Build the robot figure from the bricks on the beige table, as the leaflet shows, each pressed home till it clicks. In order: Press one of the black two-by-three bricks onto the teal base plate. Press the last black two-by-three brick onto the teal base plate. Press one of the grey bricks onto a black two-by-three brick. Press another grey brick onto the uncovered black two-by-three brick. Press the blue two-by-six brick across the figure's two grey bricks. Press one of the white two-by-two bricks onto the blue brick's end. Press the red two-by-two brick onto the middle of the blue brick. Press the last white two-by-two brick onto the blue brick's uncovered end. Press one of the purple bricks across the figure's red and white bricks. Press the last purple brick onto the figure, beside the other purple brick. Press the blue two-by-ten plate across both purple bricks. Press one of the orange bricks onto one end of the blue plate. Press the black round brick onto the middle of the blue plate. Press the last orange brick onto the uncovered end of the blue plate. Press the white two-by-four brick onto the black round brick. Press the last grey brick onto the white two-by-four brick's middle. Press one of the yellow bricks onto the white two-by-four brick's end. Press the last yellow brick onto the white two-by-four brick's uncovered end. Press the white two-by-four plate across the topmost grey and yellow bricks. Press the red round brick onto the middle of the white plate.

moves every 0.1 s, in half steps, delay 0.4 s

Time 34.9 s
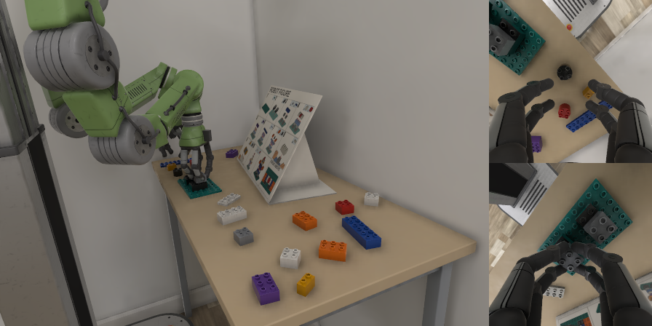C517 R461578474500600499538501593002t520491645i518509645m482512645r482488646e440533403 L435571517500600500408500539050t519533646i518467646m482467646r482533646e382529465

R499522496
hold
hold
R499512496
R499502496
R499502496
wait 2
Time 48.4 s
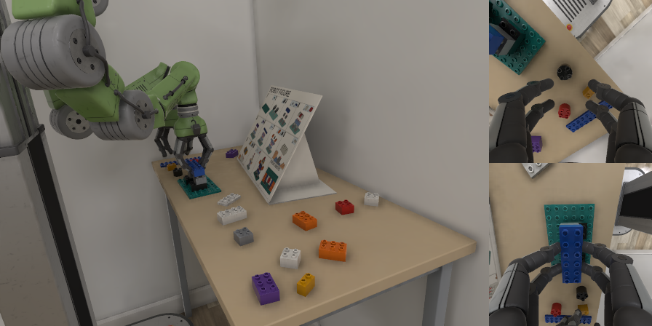C517 R458572481500600500409500458024t518482646i518522646m482522646r482481646e440521407 L435571517500600500408500539050t519533646i518467646m482467646r482533646e382530465

R499504498
R499506498
R499510498
R499518498
R499526498
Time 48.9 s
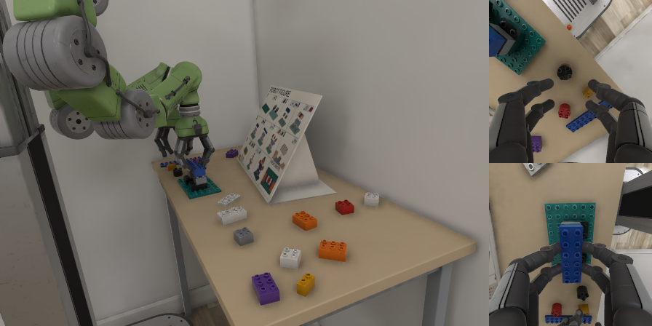C517 R458573482499600499409499458024t518482646i518522646m482522646r482481646e441521408 L435572517500600500408500539050t519533646i518467646m482467646r482533646e382530465

R499532496i500453471m500454471r500545471
R499528496
hold
R499528496
hold
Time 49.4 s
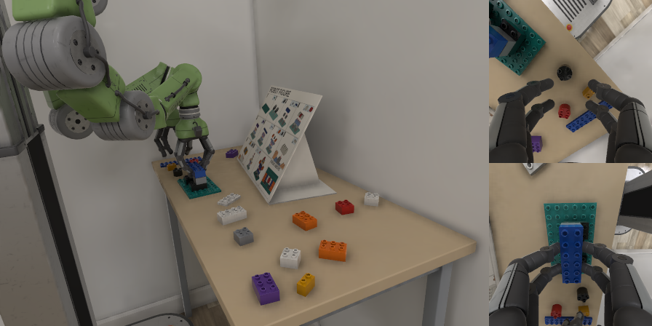C517 R458574482499600500409499458024t518481646i518522646m482521646r482481646e441522408 L435571517500600500408500539050t519533646i518467646m482467646r482533646e382530465

R499526496t500525488i500463481m500463481r500536481
R499514496t500509497i500486496m500486496r500514496
R499502496t500499500i500500501m500500501r500500501
R499500496t500499500i500501500m500501500r500499500
Rt500499500i500501500m500501500
Rt500499499i500501499m500501499r500499499
R499498498t500496500i500503500m500504500r500495500
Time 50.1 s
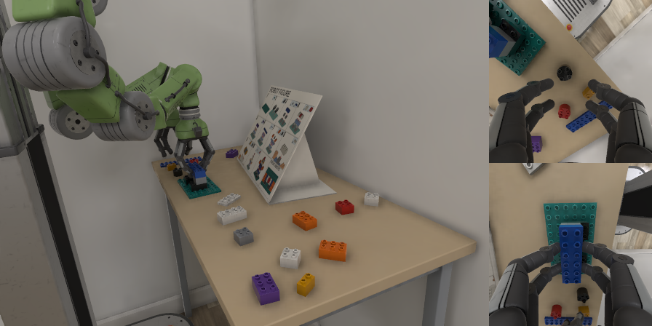C517 R458574482499600500409499458026t518480646i518522646m482522646r482480646e441522408 L435571517500600500408500539050t519533646i518467646m482467646r482533646e382530465

R499492498t500494500i500504500m500505500r500493500
R499482498t500495501m500503500
R502472494i500501500r500497500
R506464487m500500501
R515466463
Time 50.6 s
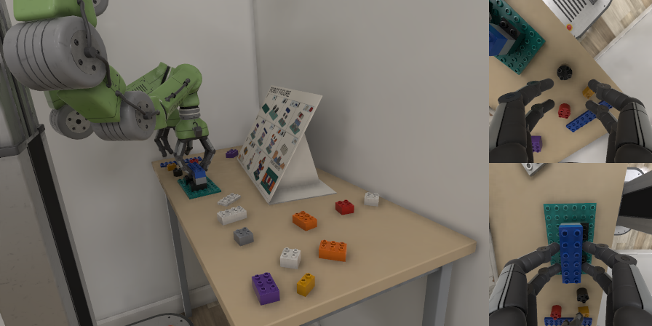C517 R458574481499600499409499458034t518476645i518526646m482526646r482476646e441522407 L435571517500600500408500539050t519533646i518467646m482467646r482533646e382530465

R526472435
R533476416r500500501
R539478405
R541478404
R543478406
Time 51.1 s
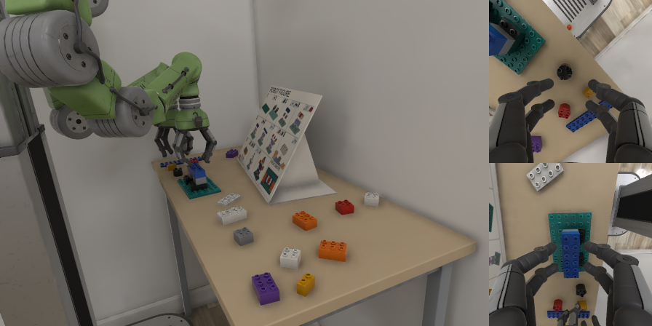C517 R460567477499600500409499458040t518472646i518528646m482528647r482472646e440520404 L435572517500600500408500539050t519533646i518467646m482467646r482533646e382530465

R549480412
R556482419
R561484429
R565484436
R576484441
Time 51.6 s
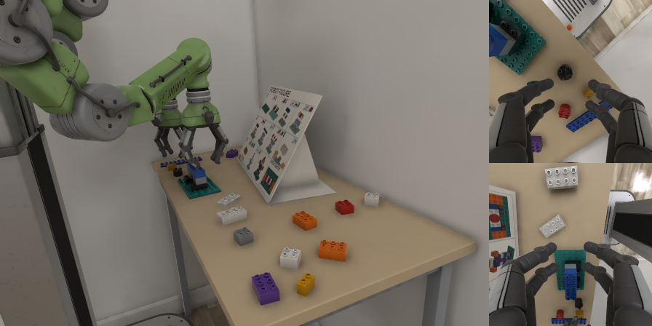C517 R470560453499600501409499458040t518472646i518528646m482528647r482472647e435516387 L435571517500600500408500539050t519533646i518467646m482467646r482533646e382530465

R585486446
R588488456
R589490466
R593492476
R597496481
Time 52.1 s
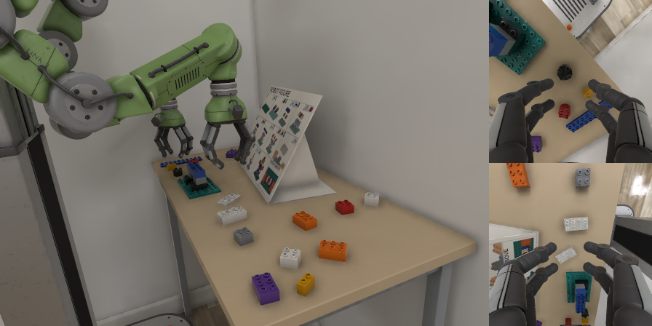C517 R488555434498600500409499458040t518472646i518528646m482528647r482472647e432511386 L435571517500600500408500539050t519533646i518467646m482467646r482533646e382530465

R600500488
R595504495499502498500
R579504501501512498500
R561504504501524498500
R549506504501532496500e541500510
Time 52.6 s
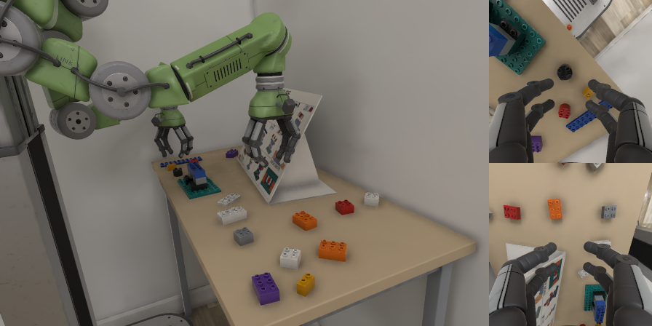C517 R513553425498600500409498458039t518472646i518528646m482528647r482472647e446508394 L435571517500600500408500539050t519533646i518467646m482467646r482533646e382530465

R543506504503536497500
R540504506503538497500
R539504508502538499500
R539506508502536499500
R539508508503536497500
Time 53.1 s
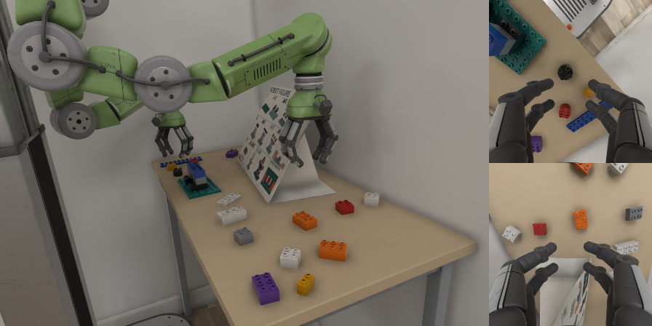C517 R534555426498600500403498476039t518472646i518528646m482528647r482472647e464507399 L435571517500600500408500539050t519533646i518467646m482467646r482533646e382530465

R539506508503538497500
R539506510502538499500
R537508509502536499500
R537510509503536497500
R537510509503536497500
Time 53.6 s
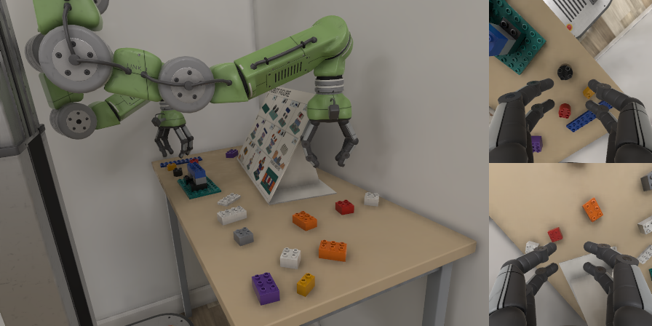C517 R546557428499600503401499511039t518472646i518528646m482528647r482472647e473508402 L435571517500600500408500539050t519533646i518467646m482467646r482533646e382530465

R535512508503536497500
R535514508503536497500
R535516508501538496500
R533518508501538496500
R533520508503536497500
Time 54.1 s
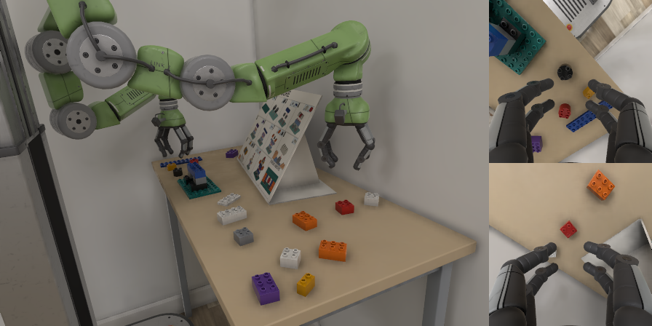C517 R557560431501600505411499545039t518472646i518528646m482528647r482472647e482509404 L435571517500600500408500539050t519533646i518467646m482467646r482533646e382530465

R531522507501536496500
R527526506501536496500
R523530507501536496500
R519532506501536496500
R511532503501534496500
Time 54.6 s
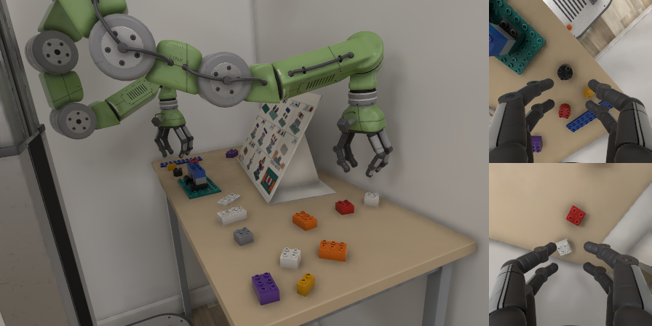C517 R567566433505600506432499573039t518472646i518528646m482528647r482472647e490508406 L435571517500600500408500539050t519533646i518467646m482467646r482533646e382530465

R508530502501528496500
R502526501501518496500
R500518500
R498512499
R498502499
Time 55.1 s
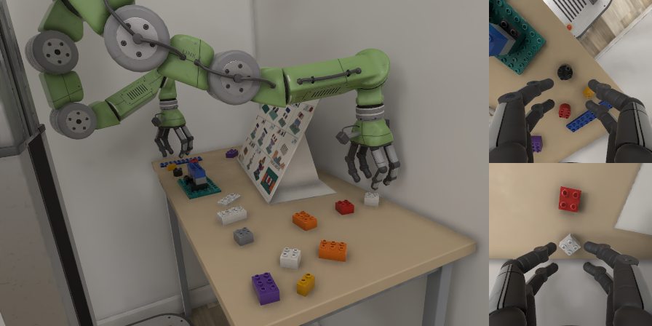C517 R573575435508600504459500591039t518472646i518528646m482528647r482472647e494507408 L435571517500600500408500539050t519533646i518467646m482467646r482533646e382530465

hold
hold
R499516498t500502500i500498500m500496499r500504499
R497534497t500504500i500496500m500494499r500506499
R496532499t500504500i500496500r500505500
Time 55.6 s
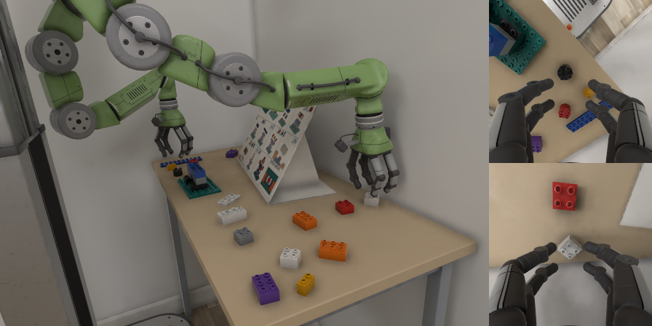C517 R573578435510599504464500593039t518472646i518528646m482528647r482472647e494508408 L435571517500600500408500539050t519533646i518467646m482467646r482533646e382530465

R498520499t500504500i500496500m500496500r500504500
R498510499t500504500i500496500m500496500r500504500
R498502499t500504500i500496500m500496500r500505500
Rt500504500i500496500m500496500r500505500
Rt500504500i500496500m500496500r500504500
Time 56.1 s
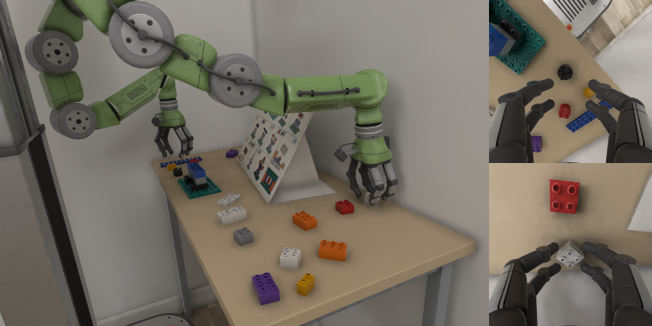C517 R573584435510599504464500593033t518476646i518525646m482523646r482476646e494509408 L435571517500600500408500539050t519533646i518467646m482467646r482533646e382530465

Rt500504500i500496500m500496500r500505500
Rt500504500i500496500m500496500r500505500
Rt500504500i500496500m500496500r500505500
Rt500504500i500496500m500496500r500505500
R498494499t500504500i500496500m500496500r500505500
